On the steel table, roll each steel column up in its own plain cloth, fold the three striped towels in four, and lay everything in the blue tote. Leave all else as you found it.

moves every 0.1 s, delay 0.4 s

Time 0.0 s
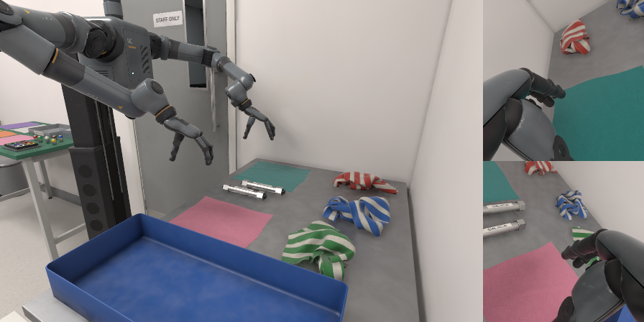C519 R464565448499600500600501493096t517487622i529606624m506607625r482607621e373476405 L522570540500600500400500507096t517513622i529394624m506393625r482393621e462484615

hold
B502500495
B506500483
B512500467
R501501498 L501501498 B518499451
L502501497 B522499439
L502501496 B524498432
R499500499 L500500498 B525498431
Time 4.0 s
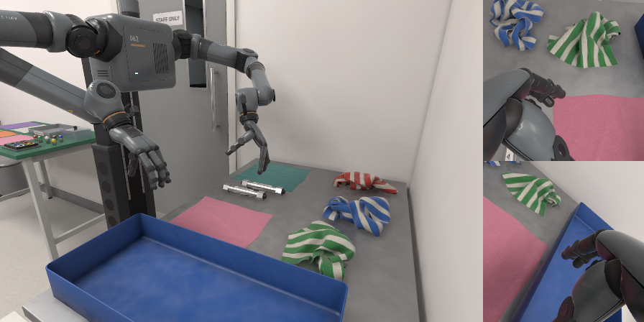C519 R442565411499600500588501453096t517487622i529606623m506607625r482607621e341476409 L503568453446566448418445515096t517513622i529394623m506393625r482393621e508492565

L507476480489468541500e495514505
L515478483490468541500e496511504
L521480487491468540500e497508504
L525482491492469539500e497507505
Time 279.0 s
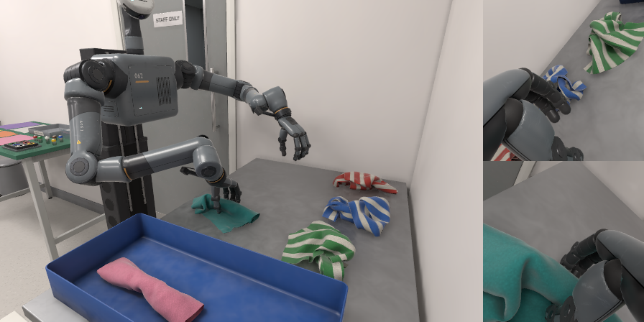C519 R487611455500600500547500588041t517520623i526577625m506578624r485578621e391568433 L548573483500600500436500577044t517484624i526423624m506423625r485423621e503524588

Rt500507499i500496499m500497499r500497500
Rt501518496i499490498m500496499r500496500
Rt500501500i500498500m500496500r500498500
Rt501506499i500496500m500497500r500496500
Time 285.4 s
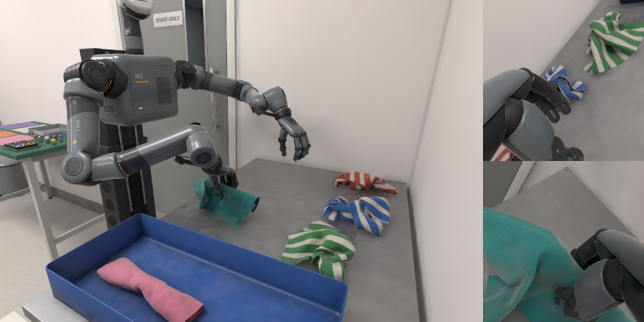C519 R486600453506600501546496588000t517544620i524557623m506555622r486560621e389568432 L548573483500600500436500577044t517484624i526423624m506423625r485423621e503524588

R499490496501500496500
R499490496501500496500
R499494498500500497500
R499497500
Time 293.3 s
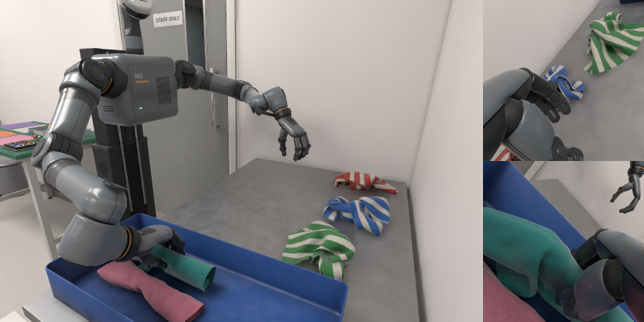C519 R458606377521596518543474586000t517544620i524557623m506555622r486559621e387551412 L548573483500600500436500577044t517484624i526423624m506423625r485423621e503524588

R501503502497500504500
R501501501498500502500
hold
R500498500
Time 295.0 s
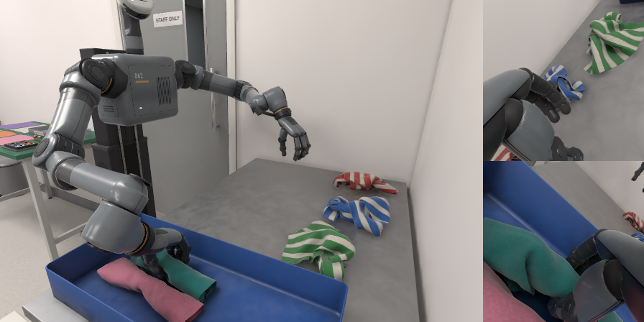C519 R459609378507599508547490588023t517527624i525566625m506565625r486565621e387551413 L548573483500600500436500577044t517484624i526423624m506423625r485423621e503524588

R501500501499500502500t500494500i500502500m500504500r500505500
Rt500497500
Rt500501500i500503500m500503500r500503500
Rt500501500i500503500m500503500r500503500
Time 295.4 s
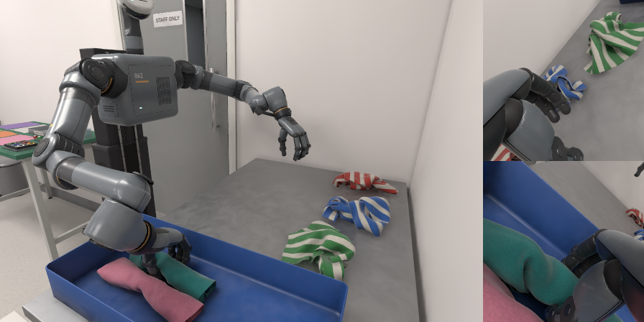C519 R459610378505600507547492588032t517521624i526570625m506568625r486568621e387551413 L548573483500600500436500577044t517484624i526423624m506423625r485423621e503524588

Ri500504500m500504500r500503500
Rt500499500m500504500r500504500
R500499501499500501500r500502500
Rt500496500i500503500m500503500r500504500
Rt500497500i500502500m500502500r500502500
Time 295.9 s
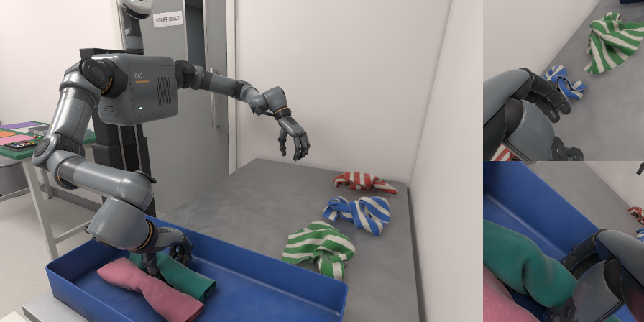C519 R459610379503600506547493588039t517518624i526574625m506573625r485574621e388551413 L548573483500600500436500577044t517484624i526423624m506423625r485423621e503524588

Rt500495500i500505500m500504500r500504500
R501500500
hold
Rt500499500
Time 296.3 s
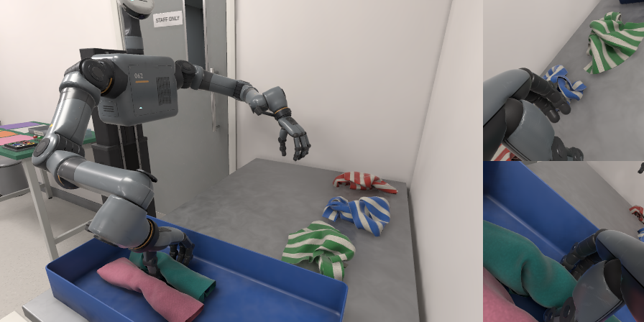C519 R459609379502600505547495588044t517516624i526577625m506578625r485578621e387551413 L548573483500600500436500577044t517484624i526423624m506423625r485423621e503524588

hold
hold
R500498501499500500500t500499500i500501500m500501500r500501500
R500496501t500498500i500502500m500502500r500502500
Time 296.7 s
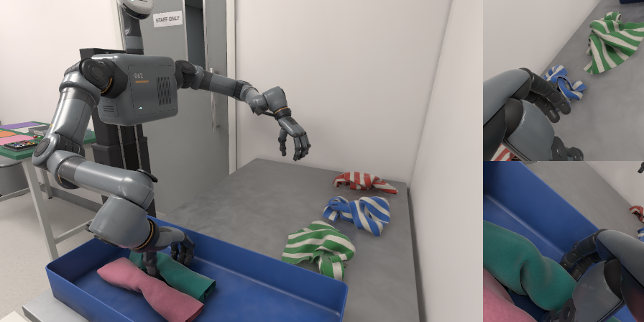C519 R459610379502600505547494588052t517513624i527581625m506581625r484581621e388551413 L548573483500600500436500577044t517484624i526423624m506423625r485423621e503524588

R500493501499500501500r500502500
R500490501499500501500
R500486500498500501500r500501500
R500482500
R499478501498500501500
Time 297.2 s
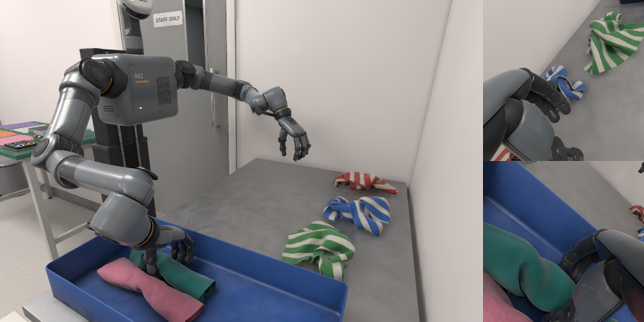C519 R459608379502600504547495588054t517511624i527582625m506582625r484582621e387551413 L548573483500600500436500577044t517484624i526423624m506423625r485423621e503524588

R499475501498500501500t500501500r500499500
R500474499497502502500i500499500m500499500
R500474499496503503500t500502500i500498500m500498500r500498500
R500474498495504503500t500505500
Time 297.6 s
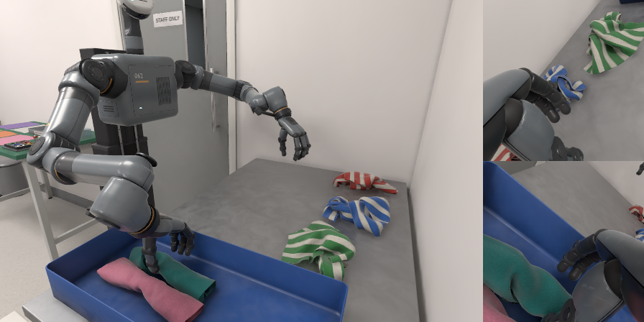C519 R459602379501600502547498588056t517511624i527583625m506583625r484583621e385550412 L548573483500600500436500577044t517484624i526423624m506423625r485423621e503524588

R500474496495504503500t500502500i500498500m500498500r500498500
R500473495495504503500t500504500i500497500
R500474495495503503500t500499500i500499500
R500483497497502502500
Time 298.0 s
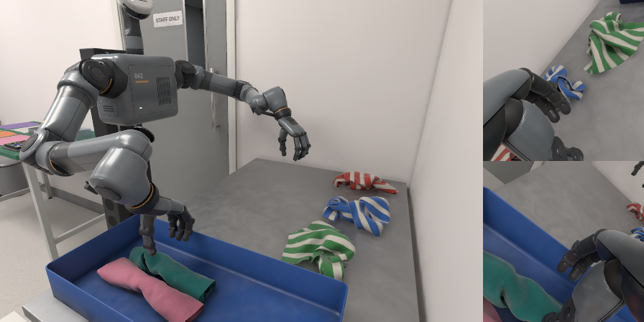C519 R459591379497600496550505587053t517512624i527582625m506582625r484582621e382548410 L548573483500600500436500577044t517484624i526423624m506423625r485423621e503524588

R500494499499501501500
hold
hold
B504500500
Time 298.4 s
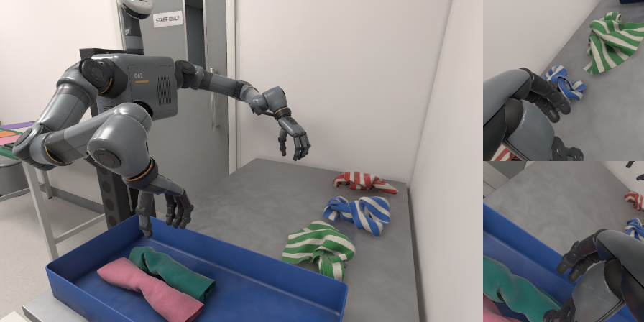C519 R459579376493599489554514583049t517514624i527580625m506580625r484580621e381544407 L548573483500600500436500577044t517484624i526423624m506423625r485423621e503524588

R500500500 B516500500
B531500500
B543500500
B549500500
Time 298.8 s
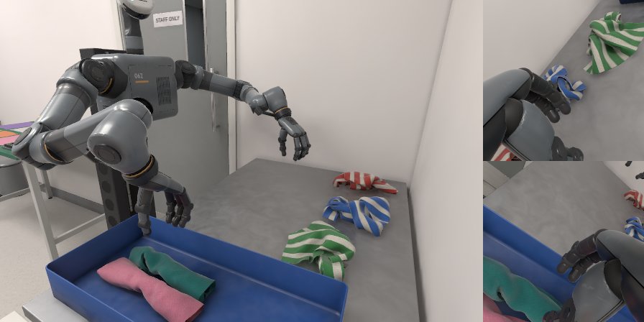C519 R459579376492599488554514583050t517513624i527580625m506580625r484580621e382544407 L548573483500600500436500577044t517484624i526423624m506423625r485423621e503524588

B548500500
B540500500
B526500500
hold
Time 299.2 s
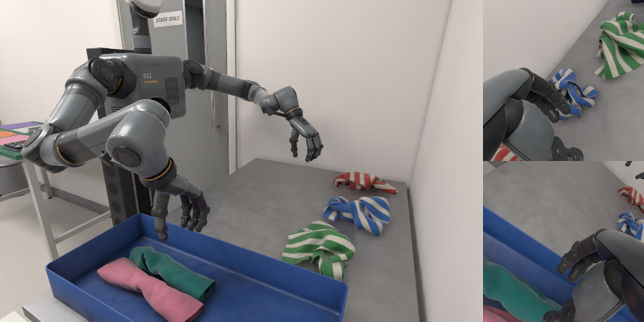C519 R472579370493599488554514583050t517513624i527580625m506580625r484580621e392544402 L561573477501600500436501577044t517484624i526423624m506423625r485423621e513524583

hold
hold
hold
hold
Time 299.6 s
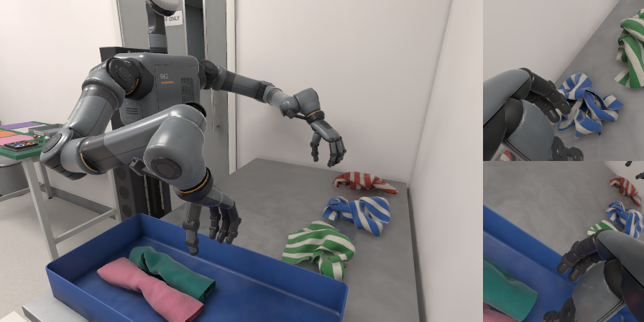C519 R486580362492599489554514583050t517513624i527580625m506580625r484580621e407544394 L575573470500600500436500577044t517484624i526423624m506423625r485423621e528524575

L502502499
hold
hold
hold
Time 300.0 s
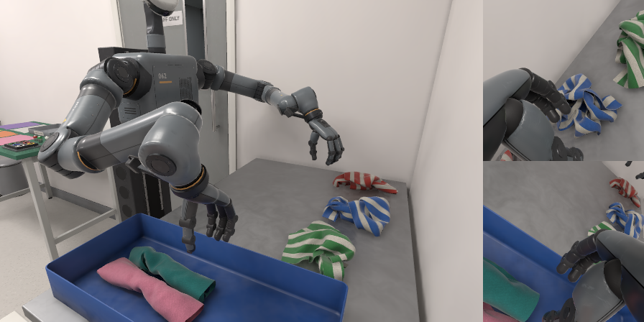C519 R485579363493599488554514583050t517513624i527580625m506580625r484580621e407544394 L573572470501600500436501577044t517484624i526423624m506423625r485423621e528524575

hold
R505499504501506500500t500501500 L500501495500502500500
R509497508501513499500i500499500r500499500 L499500491500504500500t500499500m500501500r500501500
R511496510501515498500m500499500 L498500490500504500500i500501500
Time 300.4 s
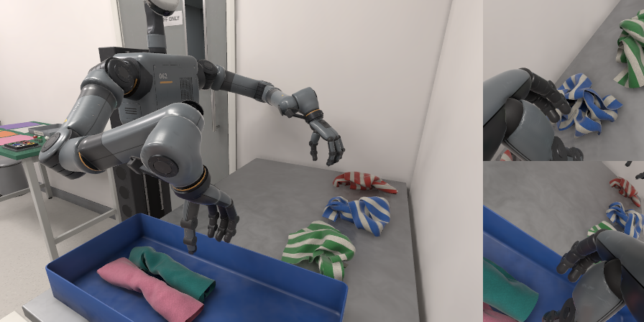C519 R485579363492599488554514583050t517513624i527580625m506580625r484580621e407544394 L573573470500600500436500577044t517484624i526423624m506423625r485423621e528524575

R510496510501515498500m500499500 L498500490500504500500t500498500
R510496510501515499500t500504500i500498500 L498500489500504500500t500496500i500502500m500502500r500501500
R511498510501515499500t500501500i500499500r500499500 L499501489500504500500t500499500r500501500
R512499509501515498500m500499500 L499502489500504500500t500496500i500502500
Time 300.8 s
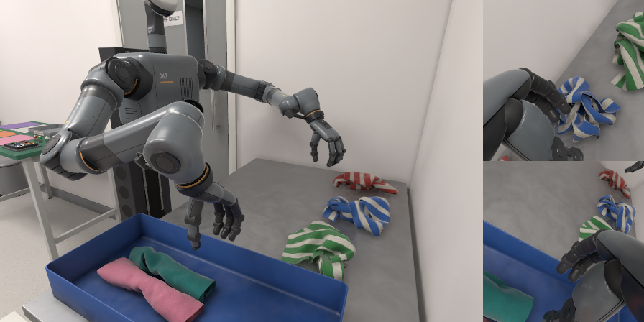C519 R488578365492599490564513576049t517514624i527580625m506580625r484580621e407545395 L573573468500600500439500579044t517484624i526423624m506423625r485423621e529524574

R512498509501515498500t500500499i500499500r500499500 L499501489500505500500t501500500r500502500
R511498509501515498500t500499500m500499500 L498501489500505500500t501500500r500501500
R511499509501514499500t500501500r500499500 L498502489500504500500t500501500m500501500r500502500
R511499509501514499500m500499500 L499503489500504500500r500501500
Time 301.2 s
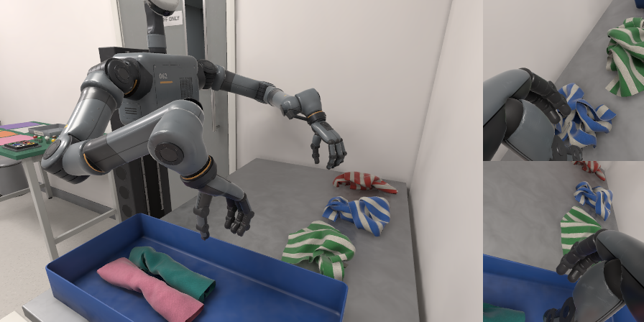C519 R492577369492599493579510560046t517516624i526578625m506579625r485579621e405549397 L573573463500600500444500583040t517481624i526425624m506425625r485424621e530524570

R512499509501515498500t500500501i500499500r500499500 L499502488500504500500t499499500i500501500m500501500r500501500
R512500509501515498500t500501500m500499500 L499502489500504500500t500496499i500502500m500501499
R512500508501515498500r500499500 L498502489499504500500t500499500m500501500r500501500
R512499508500515499500m500499500 L498502489499504500500t500497500m500502500
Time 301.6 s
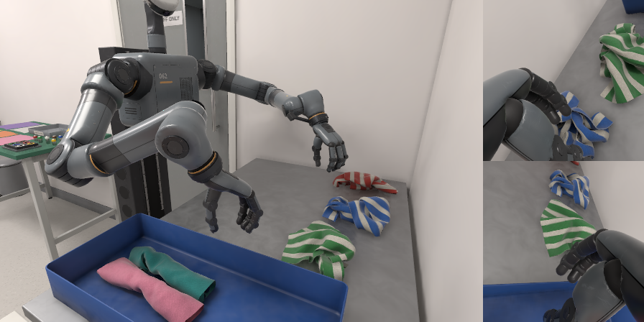C519 R497576373493600497591508541046t517516623i526577625m506578625r485578621e405552399 L572574458500600500450500586038t517481624i526426624m506426625r485426621e531525565

R512500509500515499500 L498502488500504500500t500501500i500499500m500499500
R513501509499516499500 L499502488500504500500i500500501m500501500
R513502509499516499500 L498503487500504500500t500501500i500499500r500501500
R514502508500516499500 L498504487500503499500i500501500
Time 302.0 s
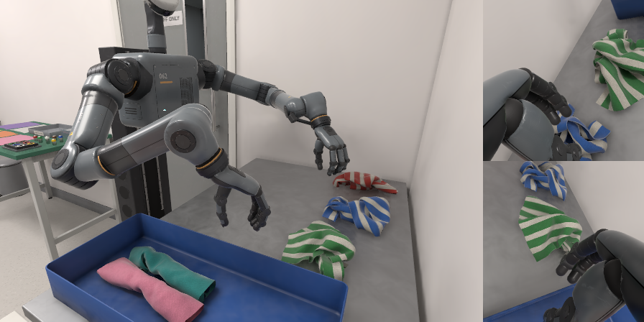C519 R503576378495600500598505516043t517517624i526577625m506577625r485577621e405556403 L571575452500600500456500590035t517479623i526428624m506427625r485427621e531525560

R514502508500515499500i500499500r500499500 L498504487499503499500i500502500
R515503508499515499500m500499500 L499503487499504500500t500496500i500504500m500501500
R515504508499516499500 L499504487500504500500t500499500i500501500r500501500
R514505508500516499500t500501500 L499505487500503500500t500499500
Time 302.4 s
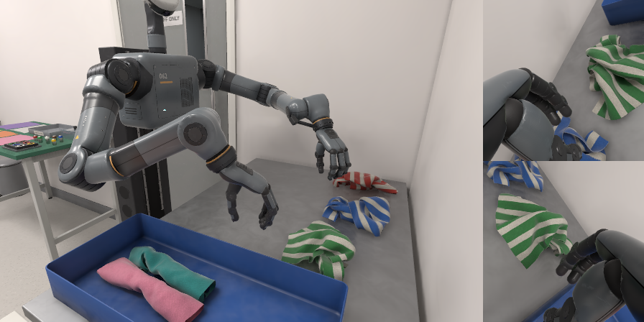C519 R508577381496600500600504495043t517517624i526577625m506577625r485577621e407558405 L571577448500600500461500592035t517479623i526427625m506428625r485427621e532526555

R514505508500516499500i500499500 L498505487499503500500i500499500
R514505507500516499500 L498504487499504500500
R514505507499515499500r500499500 L499505488500504500500i500501500r500501500
R514506507499515499500 L499506488500504499500
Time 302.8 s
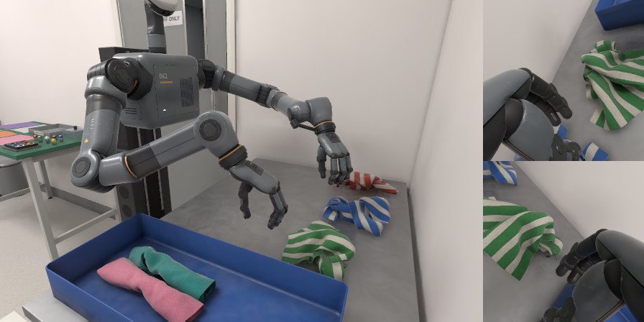C519 R515579385497600500595503469042t517517623i526576625m506576625r485576621e412562410 L571579441500600500466500594032t517477623i526429625m506429625r485428621e531527548

R513506506500516499500 L499507488499504499500
R512507506500516499500 L499508489499503500500t500496500i500502500m500501500
R512507505499515499500i500499500 L499508490500503500500t500499500i500501500
R512509505499515499500t500501500m500499500 L500509491500504500500
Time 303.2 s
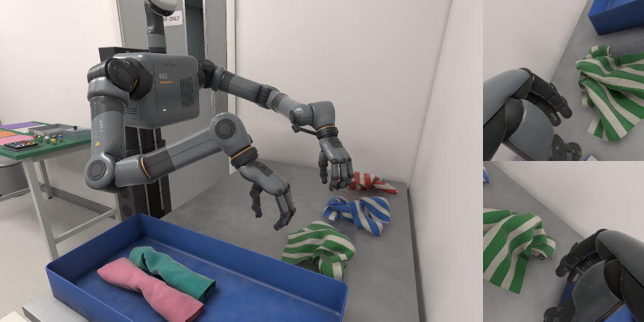C519 R522581388499600500585501447041t517518623i526575625m506576625r485576621e419564414 L570581436500600499472501596032t517477623i526430625m506429625r485429621e531527542

R511511504499516500500t499500500m500499500r500499500 L500511491499504500500m500501500r500501500
R511514504499516500500t500501500 L499515491499503500500
R511516503499516499500 L500517492500503499500
R511519503499516499500 L500519492500503500500
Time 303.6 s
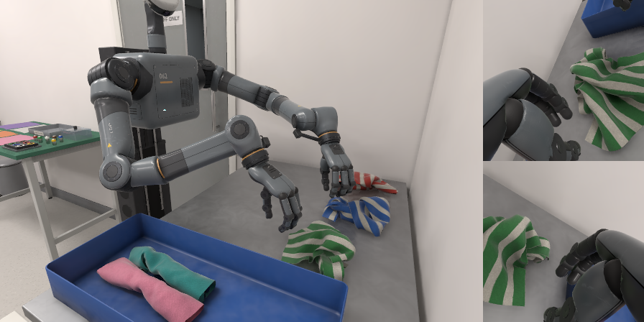C519 R526584390500600500572500431041t517518623i526575625m506576625r485575621e424566418 L570584431500600499476501597029t517475623i526431625m506430625r485430621e530528538

R511521503500516500500 L500520492500503500500i500501500
R510523503500516500500t500501500m500499500 L500522493500504500500t500499500i500501500
R510521502499515499500 L500521494500504499500i500500499
R506513501499509499500 L500513497i500499500
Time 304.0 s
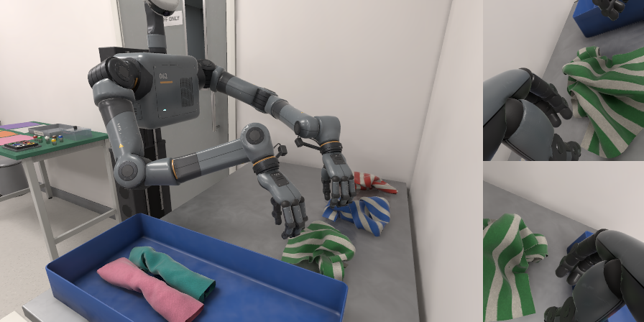C519 R531590391501600499553499415039t517519623i526574625m506575625r485575621e431567423 L570591428500600498482502598029t517476623i526431625m506430625r485430621e528530532

R502504501 Li500499500
L500500500
hold
hold
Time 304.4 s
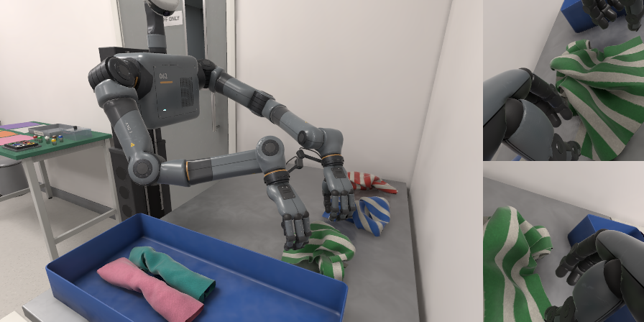C519 R536600392501600498533498405038t517519624i526574625m506574624r485575621e439566429 L570600425500600498487502599028t517475623i526431624m506431624r485430621e523532524

hold
hold
R500506501 L503506500
R501512503 L505512500
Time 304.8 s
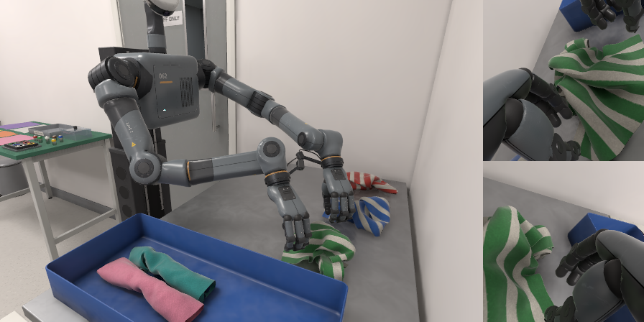C519 R535600392501600498532498405038t517519624i526574625m506574624r485575621e438566429 L570600425501600498487502599028t517475623i526431625m506431624r485430621e523532524

R501514503 L505514499
R501512502 L504513499
R501512502e500499498 L503511500
R501511502e500498496 L501509500
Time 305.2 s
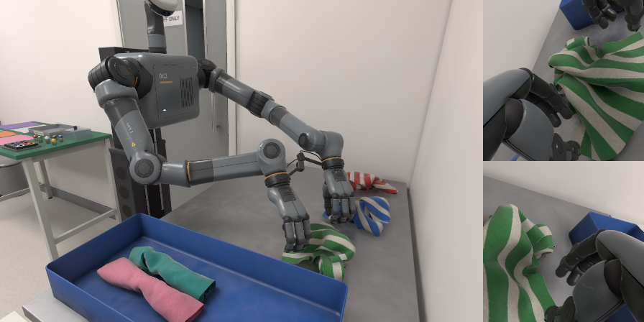C519 R536602393501600498533498406038t517519624i526574625m506574624r485575621e438566429 L571602425501600498487502599028t517475623i526431625m506431624r485430621e523532523

R500509501e500499497 L499508500
R500509501 L498508500
R500509501 L496508499
R500508501 L495505499
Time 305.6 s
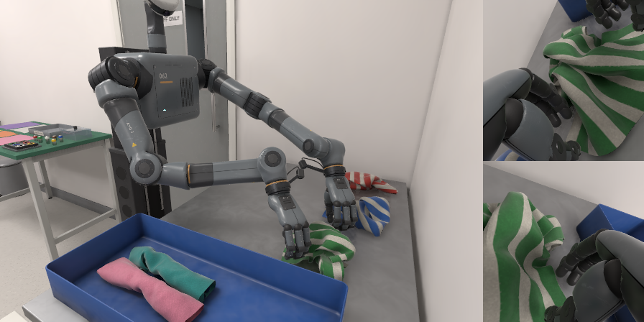C519 R536607394501600498533498405038t517519624i526574625m506574624r485575621e438567429 L573608425500600498487502599028t517475623i526431625m506431624r485430621e519533517

L497503500
hold
hold
hold
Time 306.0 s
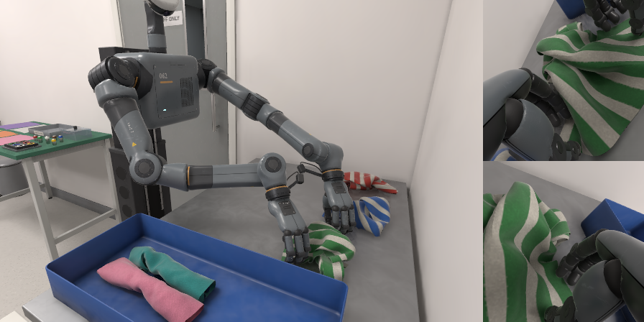C519 R536611394501600498533498405038t517519624i526574625m506574624r485575621e438566429 L571611424501600498487502599028t517475623i526431625m506431624r485430621e517534514

R500502500 L500503500t501501500
Rt500499500 Li500501500
Lt501501501
hold
hold
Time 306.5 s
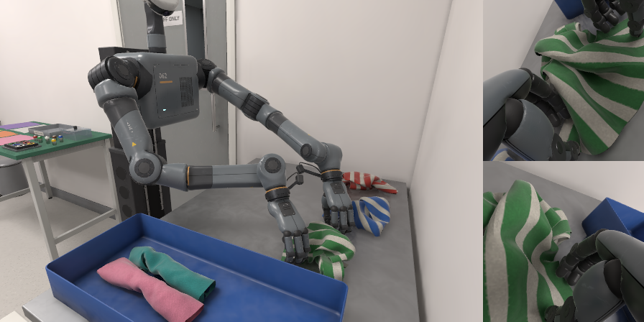C519 R536612394501600498533498405037t517520623i526574625m506574624r485575621e438566429 L571611424501600498487502599028t516475623i526431625m506431624r485430621e517534515

Rt500501501i500498500m500498500r500498500 Lt501499500i500501500m500502500r500502500
Rt500506499i500495499r501493500 Lt501494499i500503500r501506500
Rt501515497i499490498m500496499 Lt501488497i500506499m500503499
Rt502520495i499489497m500494498r501494500 Lt502485496i499507498m500503499r500505500
Rt501512498i499493499m500496499 L500503499t501491498i500504499
Rt500502500i500498500m500497500r500497500 Lt500499500i500501500r500502500
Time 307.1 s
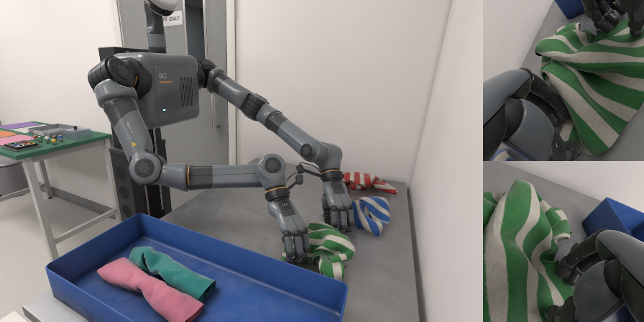C519 R536612394501600498533498405035t517521624i526572625m506573624r485572621e438566429 L571611424501600498487502599026t516475624i525432625m506432625r486433621e517534514

Rt499495502i500501501r500497500 Lt499504502i500498501
Rt499494502i500502501m500499501r500497500 Lt499505502r500501500
Rt499494502i500503501m500500501r500499500 Lt500505501m500500501
Rt499492502i500505501m500502501r500503500 Lt500506501i500497501r500497500
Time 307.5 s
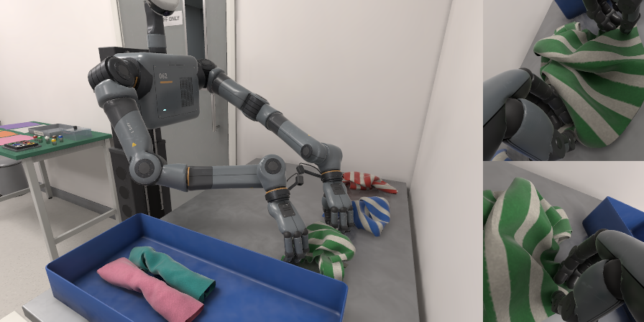C519 R536612394501600498533498405011t518537620i525562623m506568623r486566621e438567429 L571611424501600498487502599009t518463621i525439623m506435624r486437621e517534514

Rt500491502i500505501m500503501r499506500 Lt500507501i500497501m500499501r500496500
Rt500492501 Lt499506501i500496501r500496500
Rt500493501i500502500 Lt499506501
Rt500496501i500499500m500498500r500499500 Lt499504501r500501500
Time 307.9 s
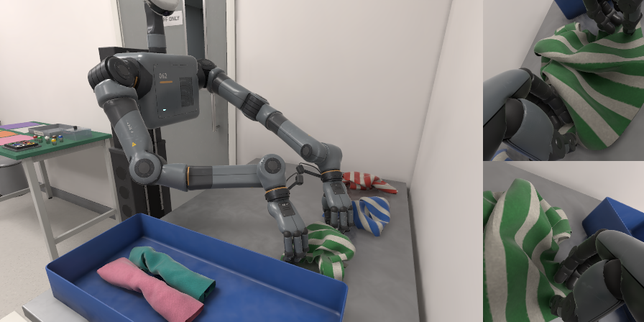C519 R536612394501600498533498405017t517532622i525565624m506567624r486564621e438567429 L571611424501600498487502599013t517466622i525438624m506435624r486438621e517534514

Lt500496500i500502500m500502500r500506500
Rt499500500i500500501m500499499r500498500 Lt501489498i500506499m500504499
Rt500506499i500498499m500498499r501494500 Lt502482495i499510497m500506498
Rt500510498i500496499m500498499 Lt501486496r500502500
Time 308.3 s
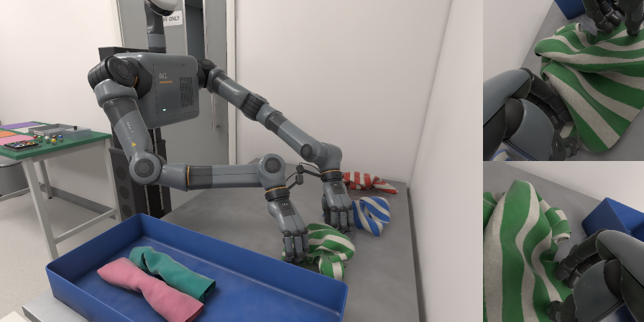C519 R536612394501600498533498405028t517525623i526569625m506570625r485570621e438566429 L571611424501600498487502599019t517470623i525435624m506434625r486434621e517534514

Rt501507499i500497499 Lt500496499i500503500r500502500
R500502500t501506499i500498500 Lt500502501i500500501m500500501
Rt501510497i500495498m500497499r500499500 Lt500503501i500499501r500502500
Rt501512496i499493498m500496499 Lt500503502m500500501r500502500
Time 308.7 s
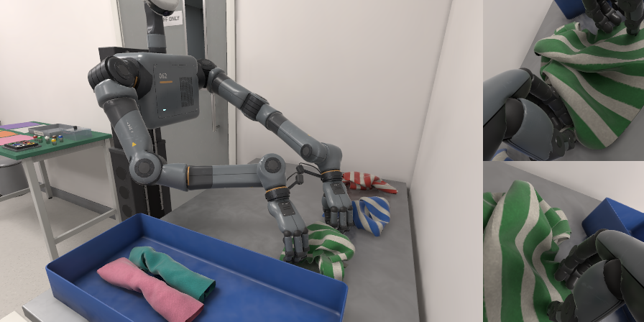C519 R536612394501600498533498405021t517529623i525566624m506567624r486564621e438567429 L571611424501600498487502599000t518458620i525442622m506439623r486440621e517534514

Rt502516494i499490497m500494498r500499500 Lt500502501m500501500r500502500
Rt501513495i499492498m500495499r500499500
Rt501510496i499493498m500495499r500498500 Lt500497499i500502500m500502499r500502500
Rt501510496i499492498r500497500 Lt500493498i500504499m500503499
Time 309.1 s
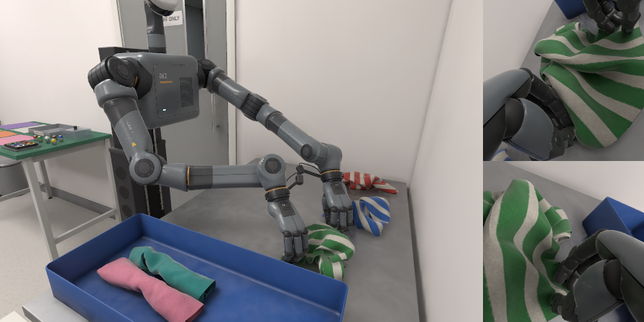C519 R536612394501600498533498405006t518540620i525561622m506564623r486562621e438567429 L571611424501600498487502599003t518460621i524443623m506439624r486442621e517534514

Rt502510496i499491498m500497500r500497500 Lt501487495i499507498m500505498
Rt502511495i499490497m500496499r500497500 Lt502483493i499509497m500506498
Rt502512495m500496499 Lt502483493i499510497
Rt502513495i499490497m500496499r500498500 Lr500501500
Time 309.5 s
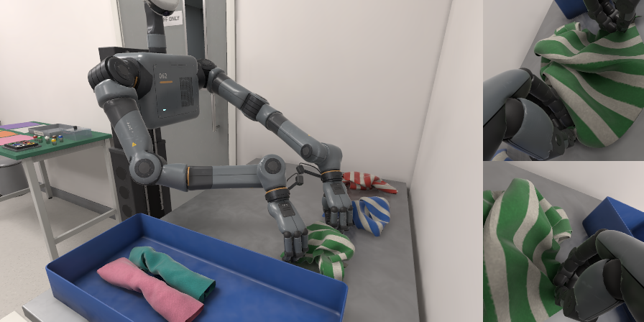C519 R536612394501600498533498405000t518545619i525559623m506559622r486560621e438567429 L571611424501600498487502599000t518459621i524444623m506441623r487444621e517534514

Lt503484493i499511496m500503500r500502500
R500501499t502513495i499489496m500496499r500498500 Li499512495m500504499
Rt502514494i499488496m500495499r500498500 Lt503483492r500502500
Li499513495
Rm500495498
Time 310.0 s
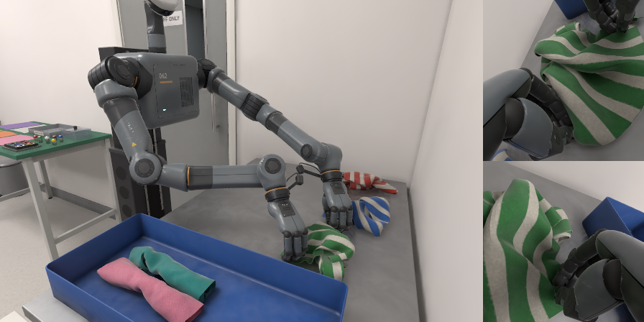C519 R536612394501600498533498405000t517545620i525558624m506557623r487557621e438567429 L571611424501600498487502599000t517456621i524444624m506445622r487446621e517534514

Rt503515493i499487495m500495498r500499500
hold
Rr500499500 Lm500504499
Rm500495498
hold
Lt503482492r500501500
hold
R500500500500499501500 L500500501500499501500
R499497500501497501500 L500497501501497501500i499514495
R499493501501495500500 L500493502501496500500m500503499e510499515
R498491501501495500500t503516493 L499491503501495500500r500501500e512498518
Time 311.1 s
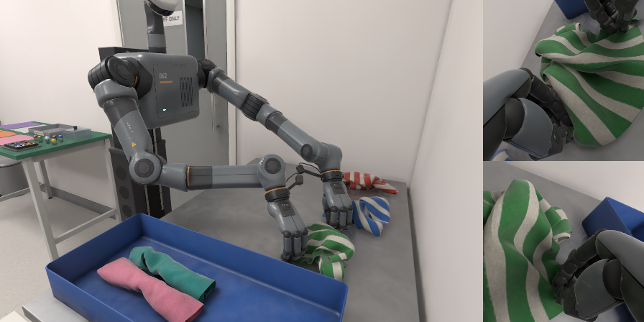C519 R536612394501600498533497405000t517545620i524558624m506556624r487554621e438567429 L571611424501600498487502599000t516455621i524444624m506448623r487448621e517534514

R497490500501495500500 L498490504501495500500m500505498
R496489500501495501500m500495498r500499500 L497489504501496500500
R496489500501493501500 L496488505501493500500i499512495
R495488500500490500500 L495488506500489500500
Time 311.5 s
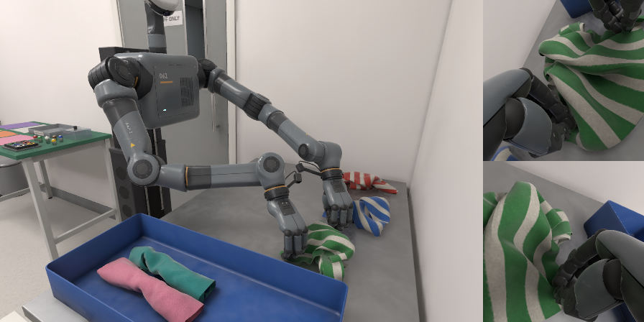C519 R536610394501600499537499407000t517545620i524558624m506556623r487554621e437567429 L571609425500600499482501598000t516451619i524447623m506447623r487448621e519534518

R494486500500488500500 L492487508500486500500r500499500
R493485499500487500500 L489485510500485501500t504486494
R493484498500487500500 L487484512500485501500t503489495i499511495m500504498
R493484499500487500500 L487484513500485500500t502497499i500506498m500502500
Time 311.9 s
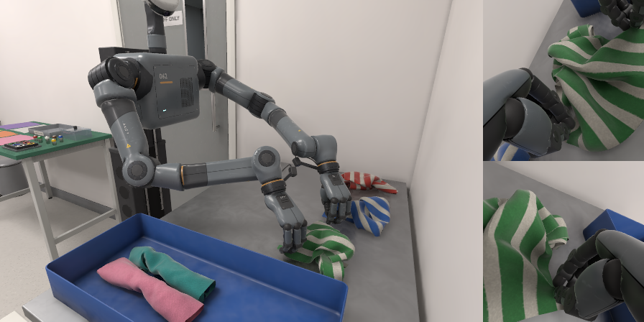C519 R534606394500600500546500411000t517545620i525558624m506556624r487553621e434567427 L569604427500600501472499596000t516451619i524446624m506447624r487449621e523534525

R492483500500488500500 L486484513500485500500t501505501i500501500m500500501
R492483501500488500500t503516493 L486483513500485500500t501508502i500499501m500499501
R493482502501488500500e489496489 L487482513500485500500e502500514
R493482502501490500500e491495489 L488482513500486500500t500505501i500499500
